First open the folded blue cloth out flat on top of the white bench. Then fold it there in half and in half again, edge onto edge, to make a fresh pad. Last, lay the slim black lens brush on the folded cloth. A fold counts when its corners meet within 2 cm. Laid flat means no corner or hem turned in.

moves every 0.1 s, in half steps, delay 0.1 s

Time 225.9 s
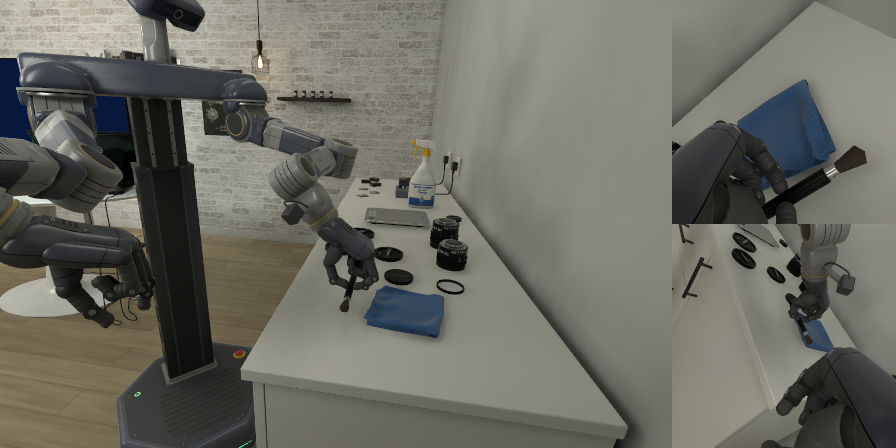C518 R433557337514598511576482563013t515527624i515567626m507544574r490540566l478539560e391526384 L505578388502600500402502519001t518466606i519443608m506456565r490458557l478458552e497526470

L522494500500534500500
L527498499500536500500e514496533
L531500500500536500500e514494535
L531500500498536500500e512496533
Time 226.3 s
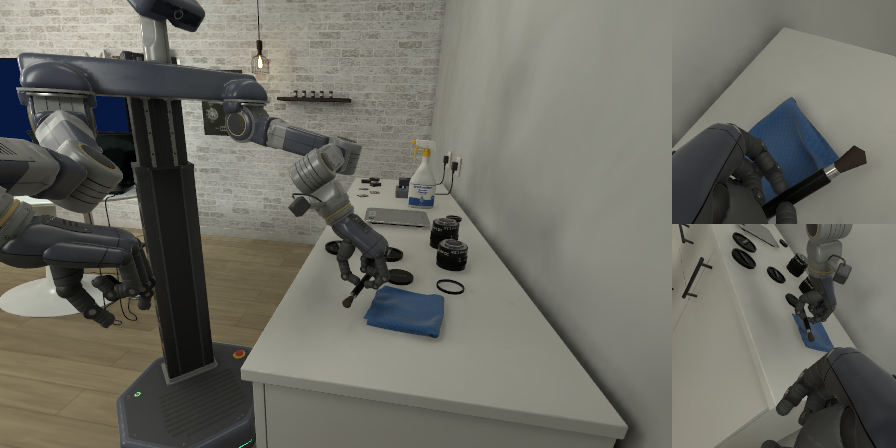C518 R433557337514598511576482563013t515527624i515567626m507544574r490540566l478539560e391526384 L511577388501600500410501543001t518466606i519443608m506456565r490458557l478458552e500525477

L531500500498536500500
L531502500500536500500
L531502498500536500500
L531502498498536500500
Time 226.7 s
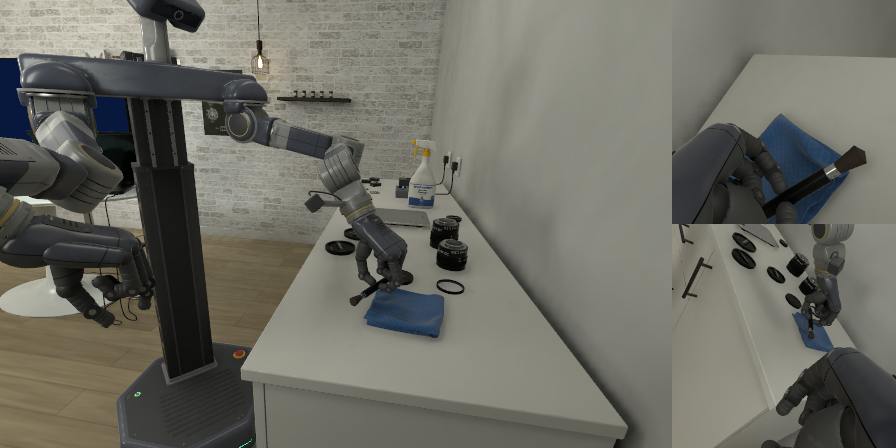C518 R433557337514598511576482563013t515527624i515567626m507544574r490540566l478539560e391526384 L518577387501600500426501567001t518466606i519443608m506456565r490458557l478458552e502525484

L531500500498536500500
L531500500500536500500
L529500499500536500500e500500500
L529500499500534500500e498500498
